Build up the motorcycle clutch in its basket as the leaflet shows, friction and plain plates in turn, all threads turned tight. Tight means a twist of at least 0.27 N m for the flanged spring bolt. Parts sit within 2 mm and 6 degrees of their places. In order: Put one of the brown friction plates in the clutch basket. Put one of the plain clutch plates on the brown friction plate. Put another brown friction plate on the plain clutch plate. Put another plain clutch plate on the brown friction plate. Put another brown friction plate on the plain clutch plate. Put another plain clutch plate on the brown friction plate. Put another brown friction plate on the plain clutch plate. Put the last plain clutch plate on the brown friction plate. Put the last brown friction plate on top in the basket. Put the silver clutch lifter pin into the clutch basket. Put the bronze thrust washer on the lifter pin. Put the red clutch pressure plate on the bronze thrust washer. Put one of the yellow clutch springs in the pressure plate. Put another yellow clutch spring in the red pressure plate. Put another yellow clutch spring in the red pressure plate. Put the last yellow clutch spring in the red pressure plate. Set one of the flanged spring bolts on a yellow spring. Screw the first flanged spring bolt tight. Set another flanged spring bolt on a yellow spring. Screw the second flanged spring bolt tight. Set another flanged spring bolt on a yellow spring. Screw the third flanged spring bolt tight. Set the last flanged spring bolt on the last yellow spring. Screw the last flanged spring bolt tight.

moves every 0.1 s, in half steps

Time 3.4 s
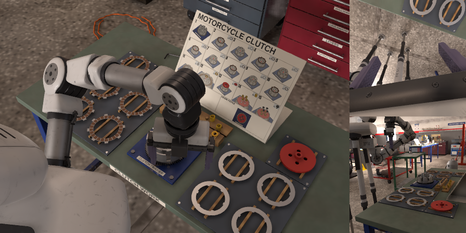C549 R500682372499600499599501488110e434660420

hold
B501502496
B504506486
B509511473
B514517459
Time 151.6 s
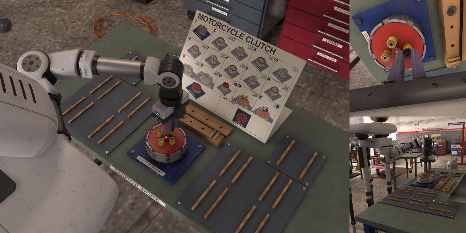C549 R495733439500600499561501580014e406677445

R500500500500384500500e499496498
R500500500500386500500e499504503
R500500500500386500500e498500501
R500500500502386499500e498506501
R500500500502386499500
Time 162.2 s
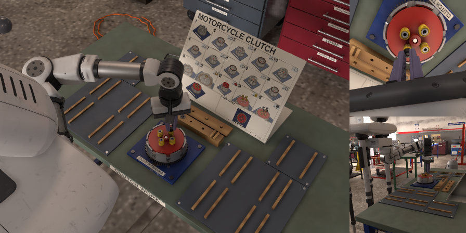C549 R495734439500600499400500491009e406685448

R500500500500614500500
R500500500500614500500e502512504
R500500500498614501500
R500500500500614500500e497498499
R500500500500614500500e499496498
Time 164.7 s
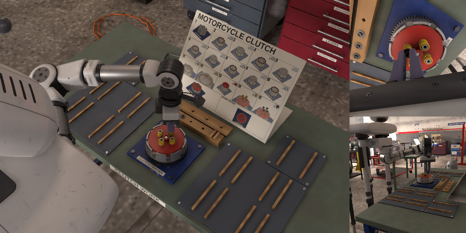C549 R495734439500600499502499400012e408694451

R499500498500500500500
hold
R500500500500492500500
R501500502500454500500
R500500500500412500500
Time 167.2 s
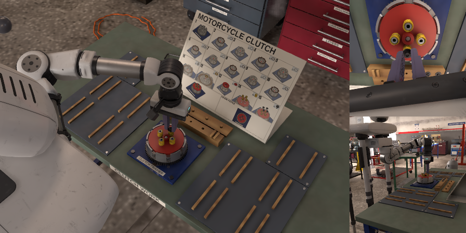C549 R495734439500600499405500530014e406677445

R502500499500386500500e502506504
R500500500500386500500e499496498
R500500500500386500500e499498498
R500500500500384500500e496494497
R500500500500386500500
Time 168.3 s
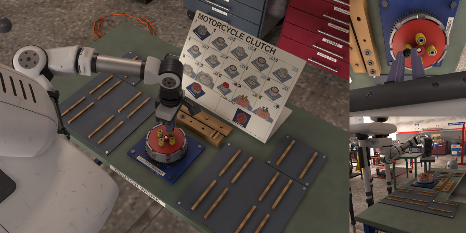C549 R495734439500600499459499409014e406670443

hold
hold
hold
hold
hold
R500500500500508500500
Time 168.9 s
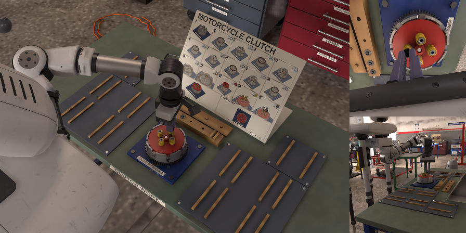C549 R496734439500600499459499409008e406670443

R500500500500546500500e499526512
R500500500500588500500
R500500500500610500500
R500500500500614500500e503550519
R500500500500614500500
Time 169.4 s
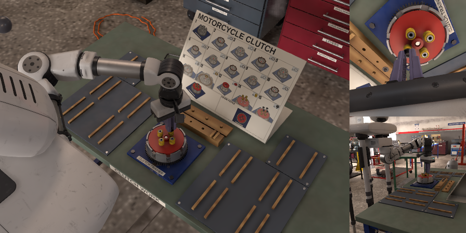C549 R495734439500600499408499461008e406680447

R500500500500614500500
R500500500500614500500
R500500500500614500500e506542512
R500500500500614500500e503518505
R500500500500614500500e501506502
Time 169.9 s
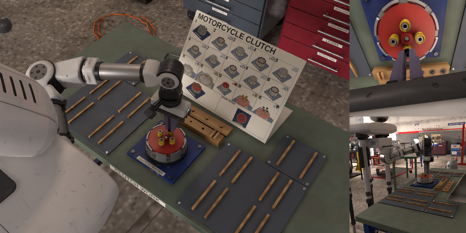C549 R495734439500600499420500559008e407689450

R500500500500614500500e501508502
R500500500498616501500e500498500
R500500500498616501500
R500500500500614500500e499494498
R500500500500614500500e502498499
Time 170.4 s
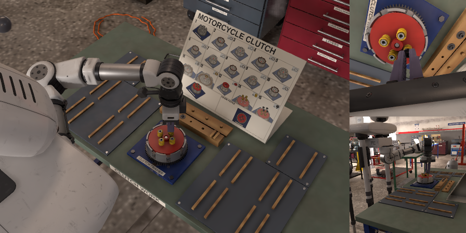C549 R495734439500600499511501599008e407690450

R499500498500614500500e498506501
R500500500500614500500e502498499
R499500498500614500500
R500500500500616500500e499494498
R499500498498616501500e500498500
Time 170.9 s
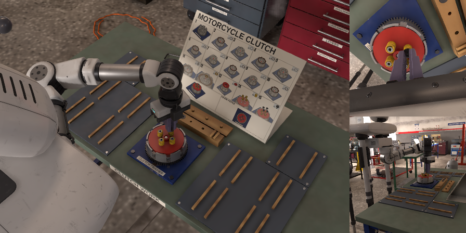C549 R495734439500600499591500541008e407690450

R499500498500614500500e496492497
R499500498500614500500e502498499
R499500498500614500500
R499500498501616502500e503500501
R499500498501616502500e504496500
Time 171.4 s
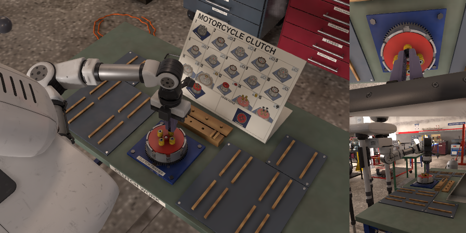C549 R495734439500600499581499442008e407690450

R499500498500614500500
R499500498498614501500
R499500498498608501510
R499500498500568500506
R499500498500526500500
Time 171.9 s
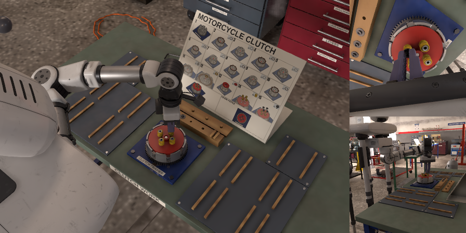C549 R495734439500600499503499400008e408696451

hold
hold
hold
R500500500500492500500
R500500500500454500500
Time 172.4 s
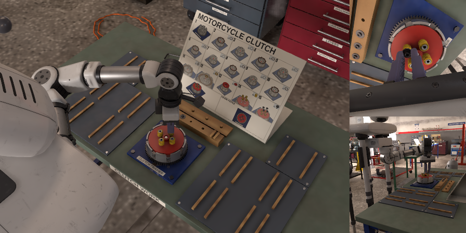C549 R495734439500600499503499400014e408696451

R500500500500412500500
R501500502500390500500e493458490
R500500500500386500500
R500498500500386500500
R500500500500386500500
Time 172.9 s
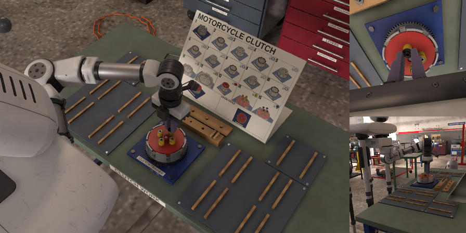C549 R495734439500600499582500443014e407687449

R501500502500386500500
R500500500500384500500
R500498500499384498500e493452481
R500498500499386498500e495470487
R498500501500386500500e497488495
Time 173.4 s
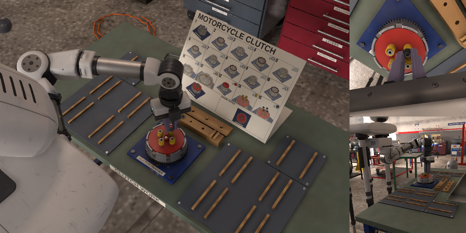C549 R495734439500600499591501542014e406677445

R500500500500386500500e501504502
R500500500500386500500e500500500
R500500500500386500500e501504502
R500500500500386500500e500500500
R502500499502386499500e498502501
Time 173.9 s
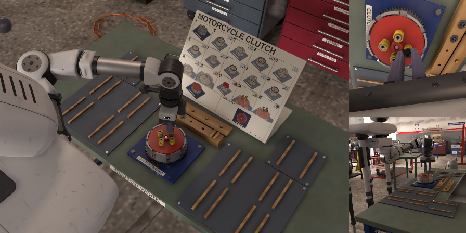C549 R495734439500600499509501600014e406677445

R500500500502386499500e499498498
R500500500500386500500e501504502
R500500500500384500500e500498500
R500500500500384500500e501502502
R500500500500386500500e500500500
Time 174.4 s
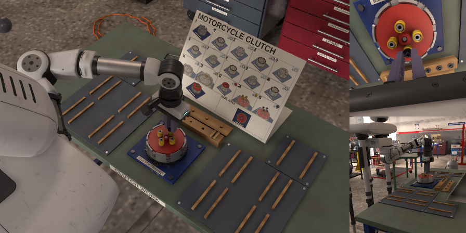C549 R495734439500600499418500558014e406677446

R500500500500386500500e498504501
R500500500500386500500e500500500
R500500500500386500500e498502501
R500500500500386500500e500498500
R500500500500386500500
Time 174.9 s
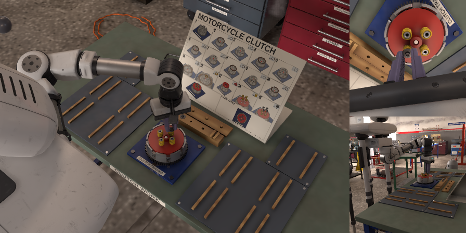C549 R495734439500600499409499459014e406677446

R500500500500386500500e499462485
R500500500500392500500e499488494
R500500500500432500500e502510504
R500500500500474500500
hold
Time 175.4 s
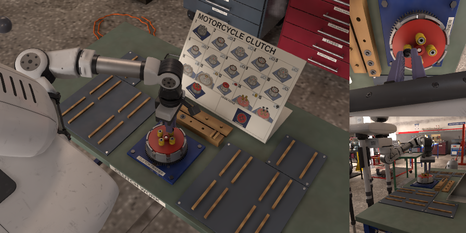C549 R495734439500600499458499409014e406674444

R500500500
hold
R500504500
R500506500500500500486
R500506500
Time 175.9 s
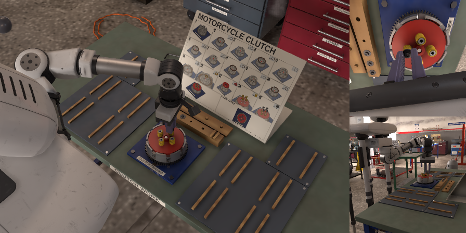C549 R495735439500600499459499409014e406674444

hold
hold
hold
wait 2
R500506500
R500510500498508501500
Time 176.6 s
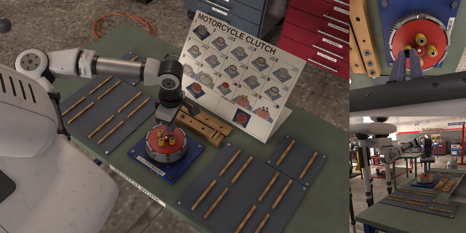C549 R495735439500600499458499409009e406674444

R500512500498546501500
R500514500498588501500e502544517
R500516500498610501500e504556521
R500518500498616501500e505554518
R500520500498616501500e504552516
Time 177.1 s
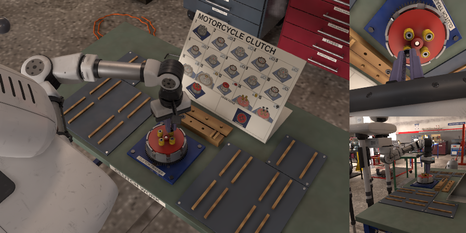C549 R495735439500600499405499470009e407683448

R500522500498616501500e503550514
R500522500498616501500e505550513
R500524500498616501500
R500526500498616501500e499516503
R500528500498616501500e498510501
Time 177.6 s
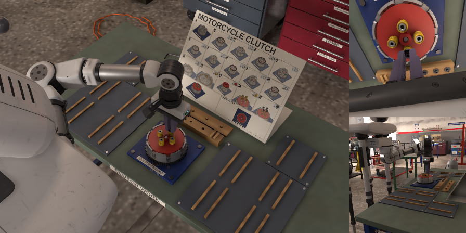C549 R495735439500600499425500566009e408691450

R500528500498618501500
R500528500498620501500e498512501
R499528498498618501500e500508500
R499528498498618501500e496516502
R499528498498618501500e498510501
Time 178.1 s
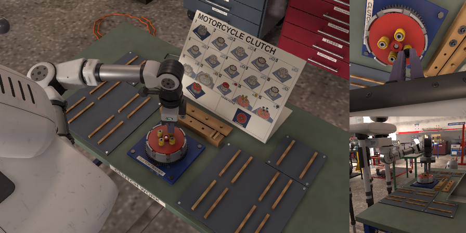C549 R496735439500600499520501598010e408692450

R497528499498618501500e498514501
R497528499498618501500e499522503
R498528501498618501500e496508500
R498528501498618501500
R498528501498618501500e498510501
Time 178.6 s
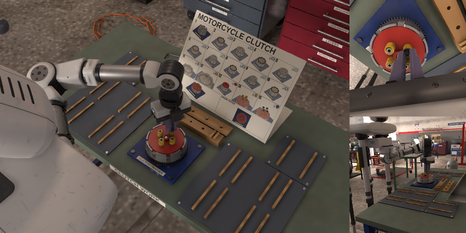C549 R496735438500600499595500532009e408692450

R499528503498618501500e496508500
R499526503500618500500
R499524503499618498500e496516500
R500524504497618499500e493508499
R503522505499618498500
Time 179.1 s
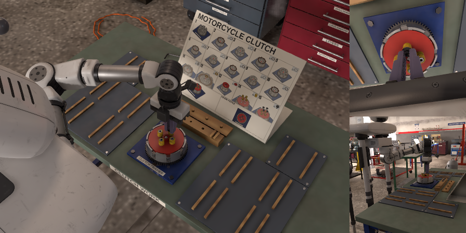C549 R495735438500600498575499434009e407692450

R505522504499610498500
R507522505499570498500
R506522504497528499500
hold
R508522503499502498500
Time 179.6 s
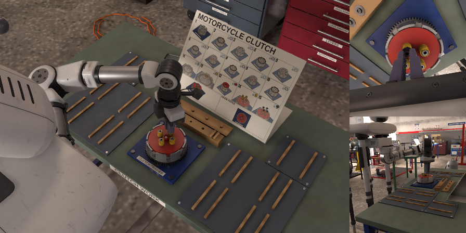C549 R494735439500600498542498409009e408695451

R508520503
R508510503e497496499
R508500503499502498510e498482496
R508498503499500498505e496486497
hold
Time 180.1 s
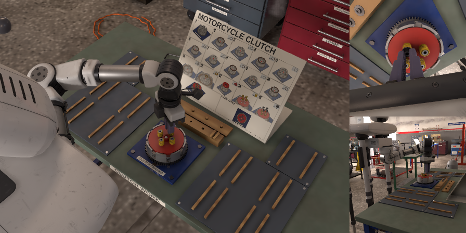C549 R494735439499600497542498409009e407693450

hold
hold
hold
R498498501
R498484501
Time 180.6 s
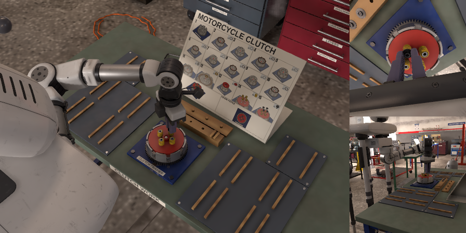C549 R495734439500600497542498409014e407692450

R500470500
R502464499
R501466502500496500506e502472495
R505480515500466500500e494440483
R509496531500434500500e495440482
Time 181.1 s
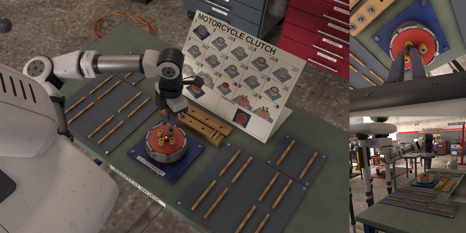C549 R496727441501600498557498418017e407684449

R512504537500418500500
R513508538500414500500e511488499
R513508538500414500500
R515510537500414500500
R514514536501414502500
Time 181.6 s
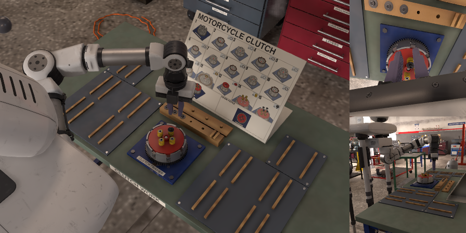C549 R500729451501600498598499482020e409678447

R514516536501414502500
R513518534500412500500e513496503
R512522532502412499500
R512526532500414500500e514518511
R513526529500414500500e515524512
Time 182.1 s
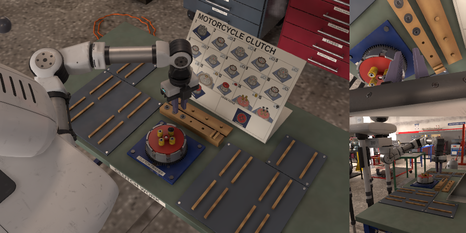C549 R503734460501600498582501557020e413677448

R514528527500414500500e515512508
R511528526501414502500e514494502
R509530522501414502500e514494502
R509534518502416499500
R506534512502424499500
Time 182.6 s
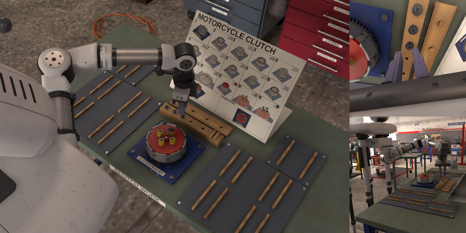C549 R506743465500600499518501598020e418678449

R502526508500438500500
R499514503500464500500
R500506500
hold
hold
R502508499
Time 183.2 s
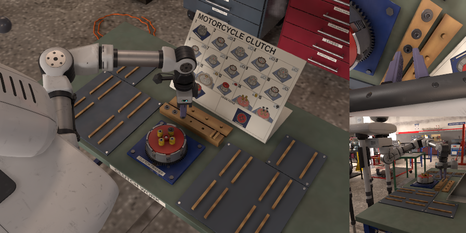C549 R506745466500600499496501600020e418678449

R502518499
R500522500
R500520500
R500514500
R500510500
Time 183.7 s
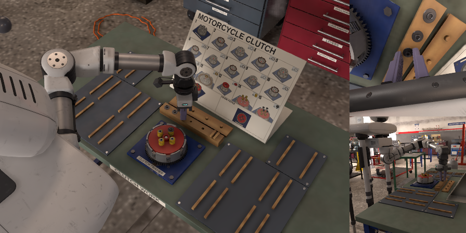C549 R506750466500600499496501600020e419680450

hold
hold
R500500500500500500480
hold
hold
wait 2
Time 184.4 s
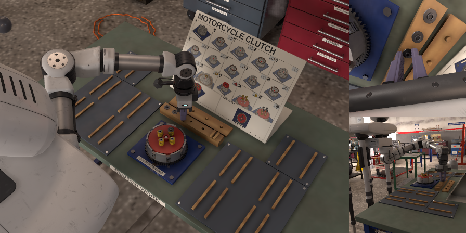C549 R506750466500600499496501600009e419680450

hold
hold
hold
R500490500
R500478500
R500464500
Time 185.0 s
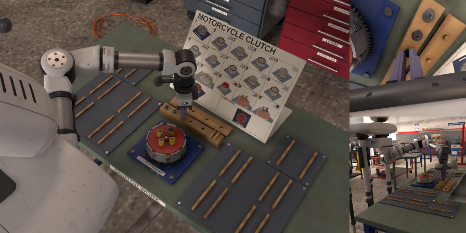C549 R506747466500600499496501600009e418679450

R502454499500494500500e499494498
R500446500500468500500e499496498
R500442500500440500500e497500499
R498438496500420500500e498490496
R495438489500414500500e495490496
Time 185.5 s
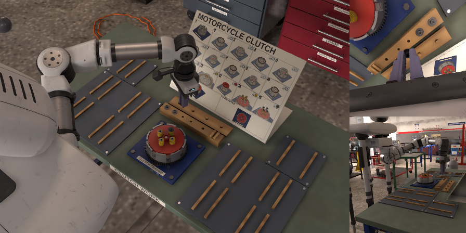C549 R506732465500600499453501588009e418677449

R486450473500412500500e487486491
R477466455500410500500e475482486
R472484445500410500500e468494490
R470494441500410500500e466498490
R471500439498410501500e467506492
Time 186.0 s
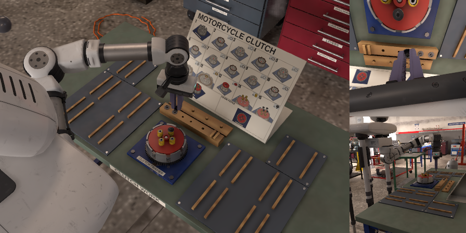C549 R500726453500600500403500526009e411674446

R471500439498410501500e469500489
R471500439500412500500e469506491
R471500439500412500500e468490485
R469502439497410499500e471498488
R470502441497412499500e473498487
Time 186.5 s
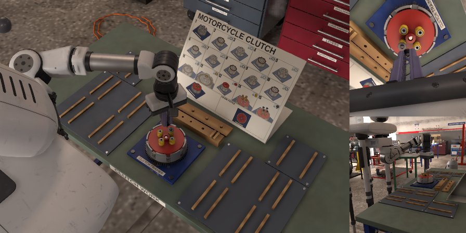C549 R492726436500600499415500448009e403674443

R475508450500424500500e476486483
R481516463500436500500
R488518477498454501500
R495516489498470501500
R499510498500486500500
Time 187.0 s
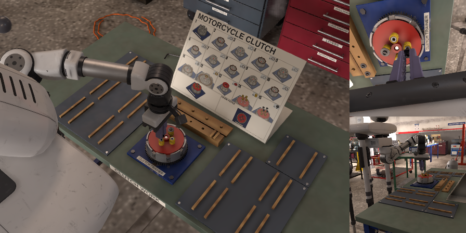C549 R488730429500600499446499416009e399670439

hold
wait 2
R500502500
R500506500
R500508500
R500508500
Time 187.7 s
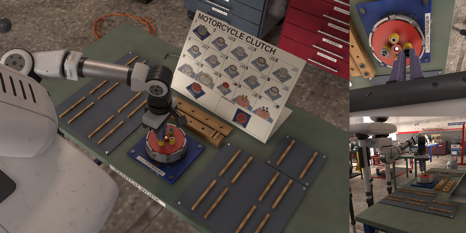C549 R488731429500600500446500416009e399670439

R500508500
R500510500
R500510500
R500508500
R500506500
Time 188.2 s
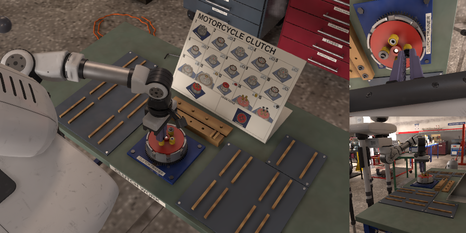C549 R488734430500600500446499416009e399671440

R500504500
hold
hold
R500504500500544500500
R502504499500590500500e500550522
R502504499500612500500
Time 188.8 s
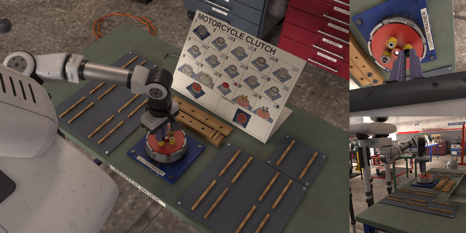C549 R488734430500600500423500436009e399675442

R502504499498614501500
R501504497498614501500e506554521
R501504497500614500500
R501504497500616500500
R499504498500616500500e505524506
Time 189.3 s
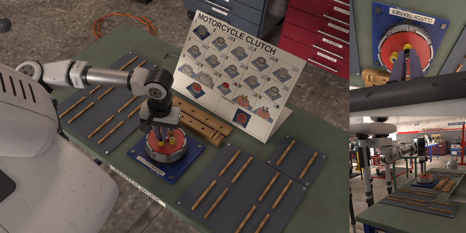C549 R488734430500600500406500533009e401688447

R499504498498614501500
R499504498498614501500e501508502
R499504498498614501500e500502500
R499504498500616500500e499498498
R499504498500616500500e500504500
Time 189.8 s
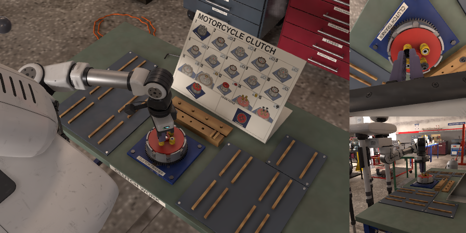C549 R488734430500600500480500598008e401690447

R499504498500614500500e505510502
R499504498499614503500e501502502
R499504498499616503500e503500501
R500504500501616502500e499492498
R500504500500614500500e500502500
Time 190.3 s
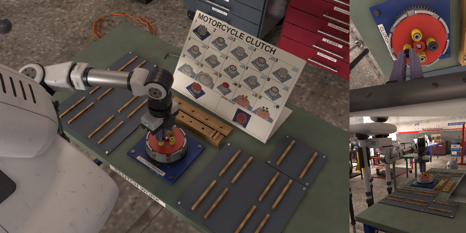C549 R488734430500600500574500568008e401690447

R500504500500614500500e499498498
R500504500500614500500
R500504500501614502500e500498500
R500504500501616502500e503500501
R500504500500616500500e501494497
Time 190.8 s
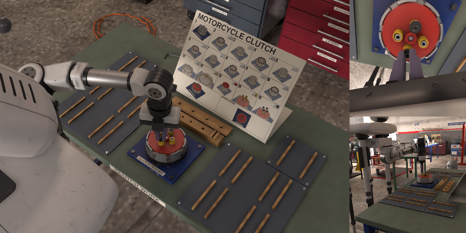C549 R488734430500600500596500472008e401690447

R500504500498614501500e501506502
R500504500501614502500e503500501
R500504500501614502500e504506503
R502504499500614500500
R502504499500608500510
